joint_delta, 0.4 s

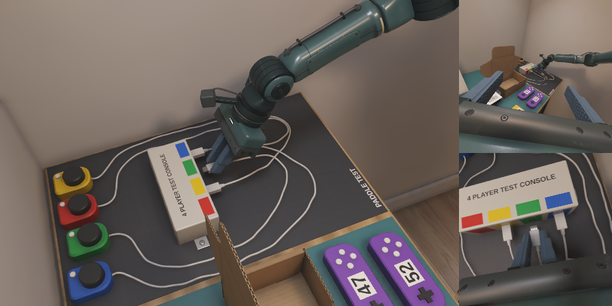R joints 20 61 -29 60 66 -39 4, 496 -618 39, 51 -17 -84, -29 -96 1, 16. L joints 10 22 -2 129 -90 70 -37, 384 71 353, 25 -96 -12, -97 -25 1, 110. Torso joints 485. Base. Camera 794 -154 711, -38 -53 -76, -79 62 -4

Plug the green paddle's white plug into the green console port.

R535480497461510485461484 B500500500
